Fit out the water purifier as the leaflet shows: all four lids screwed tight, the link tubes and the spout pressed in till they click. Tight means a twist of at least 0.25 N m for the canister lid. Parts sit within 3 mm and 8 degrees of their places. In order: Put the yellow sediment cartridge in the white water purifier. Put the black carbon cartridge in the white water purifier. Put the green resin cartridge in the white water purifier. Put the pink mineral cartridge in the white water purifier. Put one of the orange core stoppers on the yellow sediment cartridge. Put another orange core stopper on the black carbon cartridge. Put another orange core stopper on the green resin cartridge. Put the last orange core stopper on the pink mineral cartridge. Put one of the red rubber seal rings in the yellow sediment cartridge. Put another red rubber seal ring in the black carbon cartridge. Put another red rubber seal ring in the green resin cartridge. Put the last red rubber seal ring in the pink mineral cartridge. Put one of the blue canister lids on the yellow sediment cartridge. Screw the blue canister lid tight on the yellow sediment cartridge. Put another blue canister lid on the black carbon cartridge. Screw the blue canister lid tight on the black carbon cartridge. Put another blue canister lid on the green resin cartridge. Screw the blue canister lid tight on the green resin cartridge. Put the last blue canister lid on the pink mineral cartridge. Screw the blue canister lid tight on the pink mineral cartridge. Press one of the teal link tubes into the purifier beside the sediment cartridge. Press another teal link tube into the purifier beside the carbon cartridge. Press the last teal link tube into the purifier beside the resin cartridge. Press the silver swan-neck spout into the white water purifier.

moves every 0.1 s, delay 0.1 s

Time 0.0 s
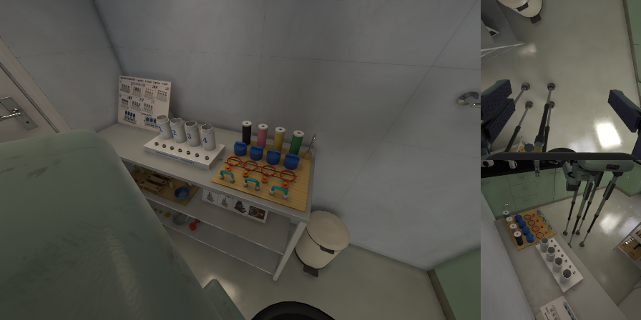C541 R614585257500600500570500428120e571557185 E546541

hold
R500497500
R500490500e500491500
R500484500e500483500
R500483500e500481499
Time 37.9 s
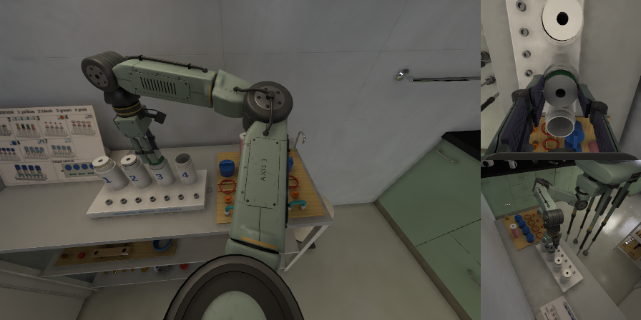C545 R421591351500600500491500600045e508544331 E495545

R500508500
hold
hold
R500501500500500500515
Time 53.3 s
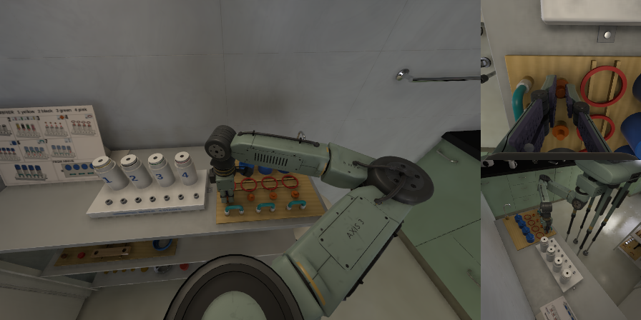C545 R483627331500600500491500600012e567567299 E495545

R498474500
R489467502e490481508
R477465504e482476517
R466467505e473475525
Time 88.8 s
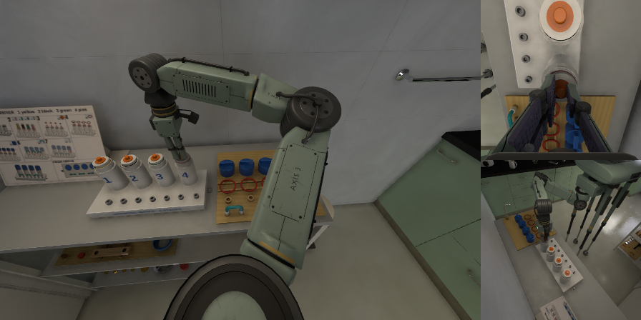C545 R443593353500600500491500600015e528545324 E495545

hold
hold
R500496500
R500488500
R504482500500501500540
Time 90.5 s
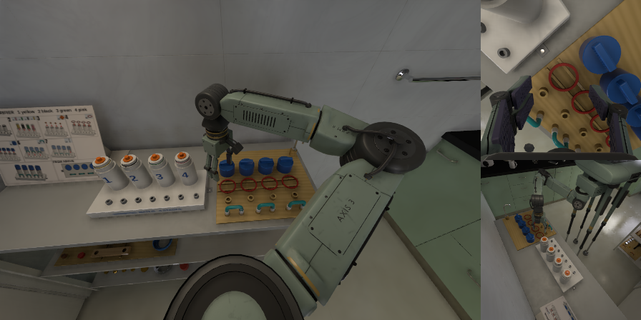C545 R479609348500600500559500581078e558553305 E495545

R503516500
R501509500
R500504500
R500501500
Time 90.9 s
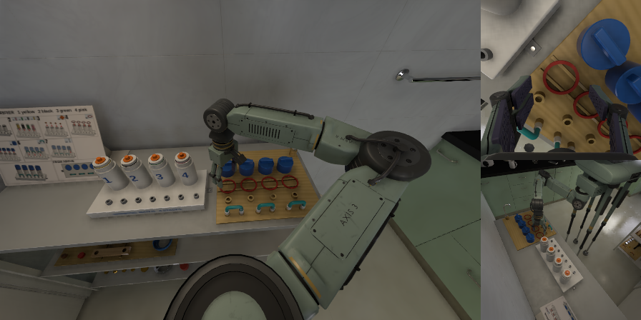C545 R481617348500600500564500577078e560556304 E495545

hold
hold
hold
R500506500
R500512499
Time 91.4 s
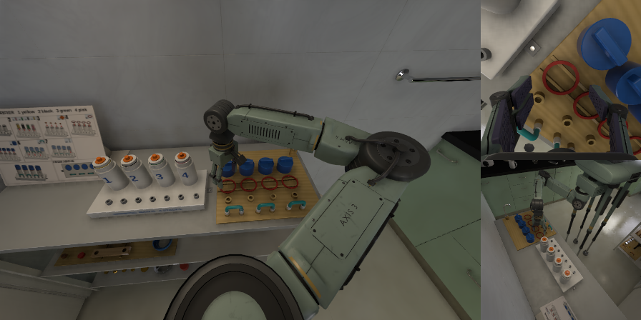C545 R481618348500600500564500577078e561556304 E495545

R500518499
R501521499e500507502
R500519500
R500516500
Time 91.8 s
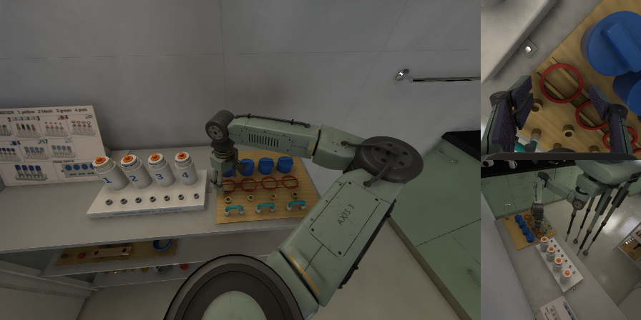C545 R481626347500600500564500577078e561560305 E495545

R500512500
R500508500
hold
hold
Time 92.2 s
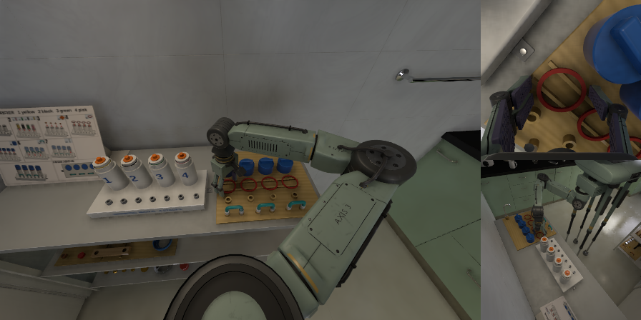C545 R481631347500600500564500577078e561563305 E495545

R500500500500500500460
R500500500500500500460
R500500500500500500460
R501500500500501500460
R501501500500501500490
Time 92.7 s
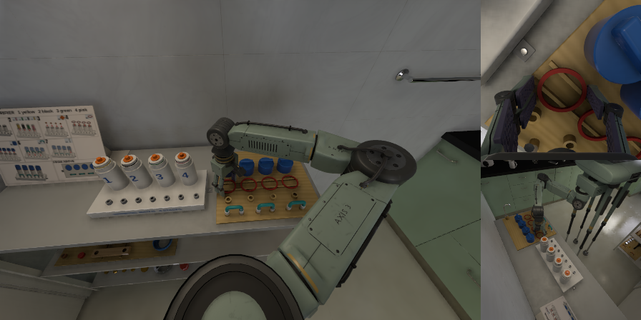C545 R481631347500600500564500577071e561563306 E495545

R501501500500500500490
R500501500500500500490
R500502500499500500490
hold
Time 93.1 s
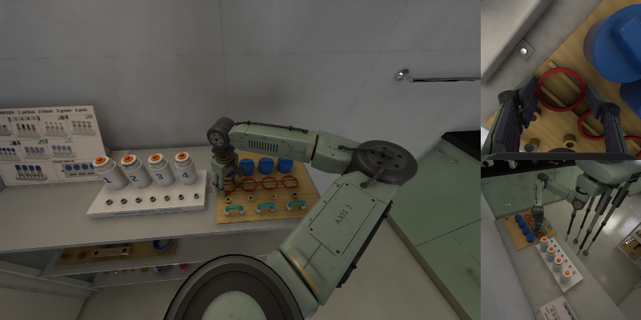C545 R481630347500600500564500577066e561563305 E495545

hold
R500492500
R498480500500499500500
R490465500e491480503
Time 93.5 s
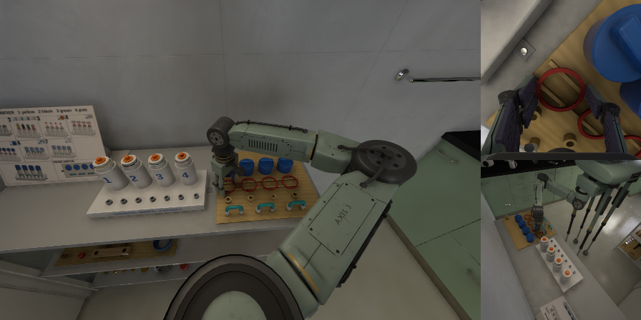C545 R481629347500600500564500577066e561562305 E495545

R482456500500498499500e485474507
R476453500e480475511
R472454500500497500500e477477513
R468454501500497500500e473477515
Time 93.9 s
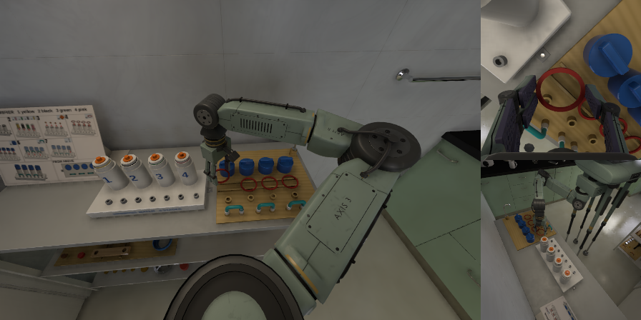C545 R474611347500600500562500578066e556552308 E495545

R466456500499497500500e471478515
R461461500499496500500e467488521
R456467500500496500500e462497527
R451476500500496500500e457495525
